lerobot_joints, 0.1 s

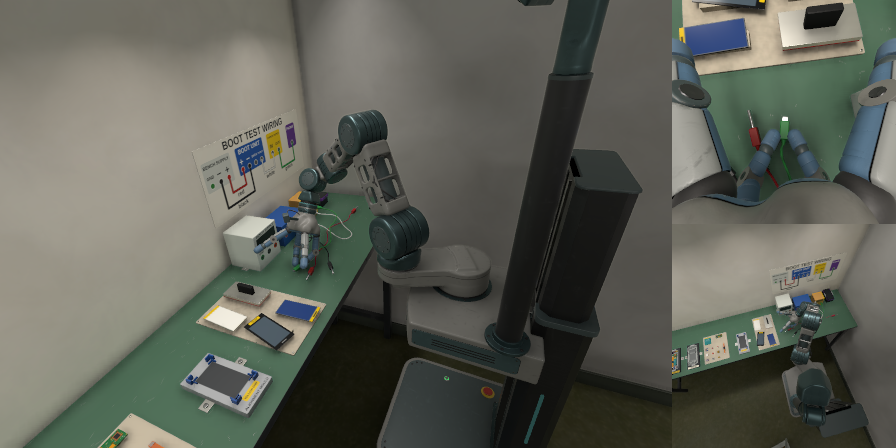R joints -24 55 23 116 -45 48 51, 540 73 36, 5 53 -85, 65 -66 -38, 128, tips 0 -126 136, 126 0 136, 0 21 160, -20 0 160. Torso joints 541. Base. Camera 6 752 635, 42 -76 -49, -89 -44 -9
{"j1.pos": -23.6, "j2.pos": 55.0, "j3.pos": 22.6, "j4.pos": 115.6, "j5.pos": -44.9, "j6.pos": 47.8, "j7.pos": 51.4, "grip.pos": 80, "thumb_x.pos": 0.0, "thumb_y.pos": -126.2, "thumb_z.pos": 135.9, "index_x.pos": 126.5, "index_y.pos": 0.0, "index_z.pos": 135.5, "middle_x.pos": 0.0, "middle_y.pos": 20.5, "middle_z.pos": 159.7, "ring_x.pos": -20.4, "ring_y.pos": 0.0, "ring_z.pos": 159.9, "t1.pos": 541.4, "forward.pos": 0.0, "left.pos": 0.0, "turn_left.pos": 0.0}

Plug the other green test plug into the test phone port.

{"j1.pos": -22.9, "j2.pos": 54.6, "j3.pos": 20.6, "j4.pos": 114.8, "j5.pos": -47.2, "j6.pos": 49.9, "j7.pos": 54.3, "grip.pos": 78, "thumb_x.pos": 0.0, "thumb_y.pos": -126.0, "thumb_z.pos": 136.1, "index_x.pos": 126.5, "index_y.pos": 0.0, "index_z.pos": 135.5, "middle_x.pos": 0.0, "middle_y.pos": 18.0, "middle_z.pos": 158.9, "ring_x.pos": -17.8, "ring_y.pos": 0.0, "ring_z.pos": 159.0, "t1.pos": 541.4, "forward.pos": 0.0, "left.pos": 0.0, "turn_left.pos": 0.0}
